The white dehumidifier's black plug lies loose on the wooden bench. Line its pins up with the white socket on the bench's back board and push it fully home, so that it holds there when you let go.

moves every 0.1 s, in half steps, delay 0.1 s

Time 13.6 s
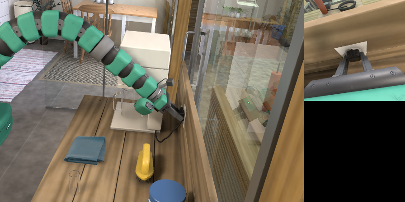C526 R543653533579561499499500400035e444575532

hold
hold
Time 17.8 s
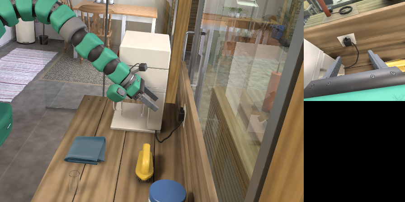C526 R516638526579561499499500400080e417563545

done
